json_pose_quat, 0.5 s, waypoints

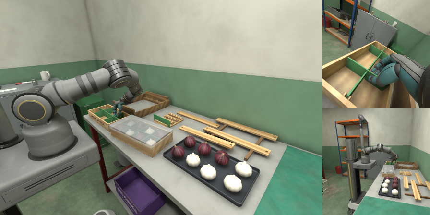R 413 234 809, -36 5 -93, -10 99 9, 12, tips 13 27 104, 17 52 106, 4 52 105. Base. Camera 43 -596 1204, 62 69 -38, 73 -68 -4
{"arm": {"position": [0.413, 0.234, 0.809], "rotation": [0.181, 0.057, -0.981, -0.035], "gripper": 0.012, "thumb": [0.013, 0.027, 0.104], "index": [0.017, 0.052, 0.106], "middle": [0.004, 0.052, 0.105]}, "base": [0.000, 0.000, 0.000]}

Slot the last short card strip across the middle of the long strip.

{"arm": {"position": [0.435, 0.199, 0.859], "rotation": [0.189, -0.059, -0.978, -0.061], "gripper": 0.013, "index": [0.017, 0.051, 0.106], "middle": [0.004, 0.051, 0.105]}}
